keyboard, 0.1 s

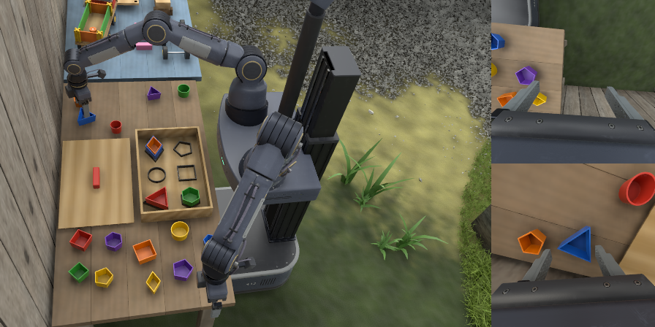R -420 1375 1265, 0 100 0, 54 0 -84, 72. L 87 1237 509, 0 100 0, 19 0 -98, 110. Base. Camera 1439, 11 79 61, 99 -14 0

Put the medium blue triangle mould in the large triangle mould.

R> f6
